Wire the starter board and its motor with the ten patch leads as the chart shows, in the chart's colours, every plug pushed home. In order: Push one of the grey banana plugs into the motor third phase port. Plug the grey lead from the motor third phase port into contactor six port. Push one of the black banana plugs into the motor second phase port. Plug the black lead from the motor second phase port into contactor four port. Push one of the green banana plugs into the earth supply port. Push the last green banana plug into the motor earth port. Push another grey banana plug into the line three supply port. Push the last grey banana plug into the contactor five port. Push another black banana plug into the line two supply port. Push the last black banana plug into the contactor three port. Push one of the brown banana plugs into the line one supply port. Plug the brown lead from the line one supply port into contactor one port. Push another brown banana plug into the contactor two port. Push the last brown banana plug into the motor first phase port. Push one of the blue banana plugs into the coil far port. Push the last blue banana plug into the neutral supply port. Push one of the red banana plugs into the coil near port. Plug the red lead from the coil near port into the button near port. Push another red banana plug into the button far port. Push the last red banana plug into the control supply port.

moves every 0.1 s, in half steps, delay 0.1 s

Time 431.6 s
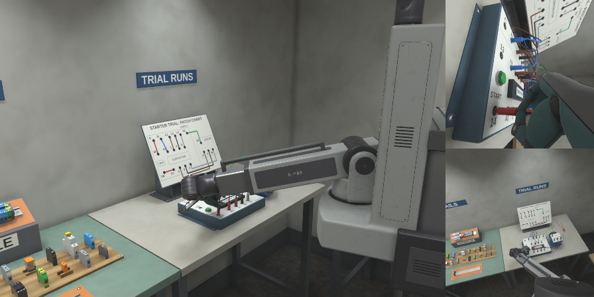C515 R497650579567571523483484597000t517541602i520552601m507533570r492529564l483531557e495611537

R501520504r500500499
R501522504t503514492
R503526503m500500499
R503522503
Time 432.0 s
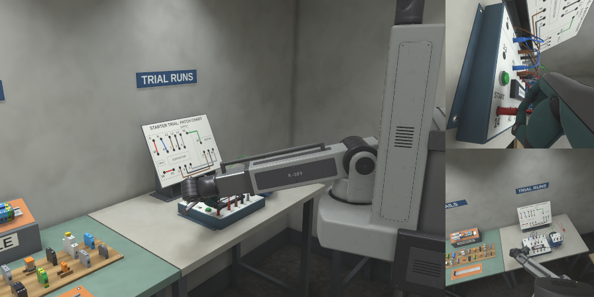C515 R497651579566571523483484597000t517542601i520551600m507533571r492529564l483531557e495612537

hold
hold
R501506504t503511494i502490494m500500501r499500500l500500501
R500494503t502503500i500499500m500500506r499500504l500501504
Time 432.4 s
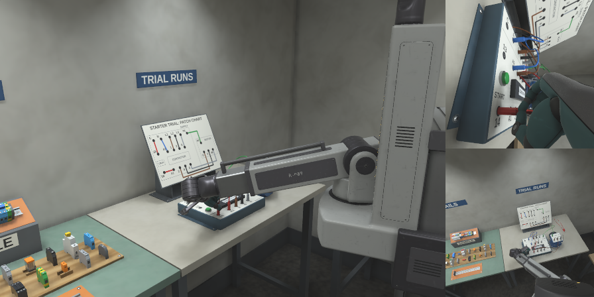C515 R497651579566572523483484597000t517542601i520551600m507533570r492529564l483531557e495613537

R500492503t501492503i498511504m500502509r499501510l500501510
R501492502t500488502i497516504m500502510r500501508l500501508
Rt499487502i497517504
Rt500491501i499508502r500501503l500501502
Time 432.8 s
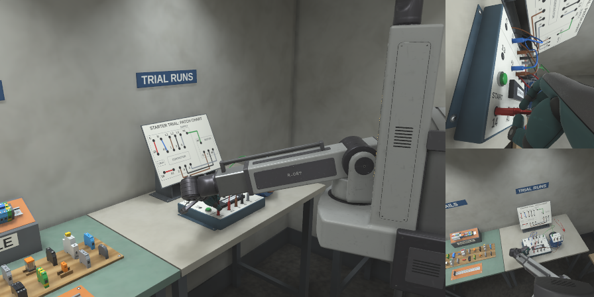C515 R497650579567571523483484597000t517533604i518563604m507534580r492530573l482532565e495611537

R500498503t501497500m499501503r500501503l500501502
R497496503i500499500m499501503l500501502
R493488501m500501503r499501503l500500504
R489480499m500501503l500500504
